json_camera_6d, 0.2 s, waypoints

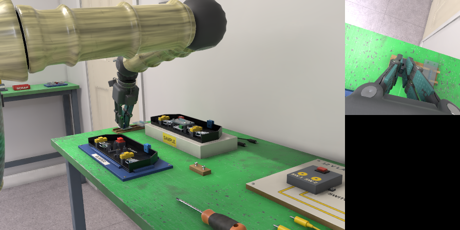R -187 19 1330, -17 84 52, 84 -16 52, 11. Camera 350, -4 -97 -22
{"arm": {"position": [-0.187, 0.019, 1.330], "rotation": [-0.520, -0.524, 0.675, 0.837, -0.156, 0.524], "gripper": 0.011}}

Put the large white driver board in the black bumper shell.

{"arm": {"position": [-0.187, 0.018, 1.329], "rotation": [-0.521, -0.523, 0.675, 0.837, -0.157, 0.524], "gripper": 0.008}}
